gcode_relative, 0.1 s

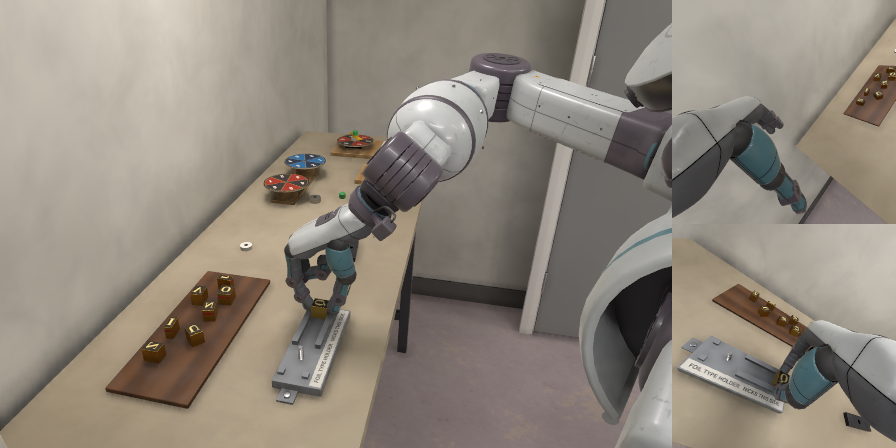R 589 150 42, 0 0 -100, 93 37 0, 10, tips 22 35 153, 24 75 154, 9 55 79. L 541 649 266, 0 0 -100, -100 0 0, 119, tips 21 14 152, 30 -130 154, 6 -130 154. Camera 152 637 519, 56 -68 -46, -77 -63 -1

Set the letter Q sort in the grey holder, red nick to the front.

T1 G91 G1 X0.0 Y0.0 Z0.0 A0.0 B0.0 C0.0 S10.7
T1 M100 (thumb) 0.0 -1.1 0.0
T1 M100 (index) 0.0 1.0 0.0
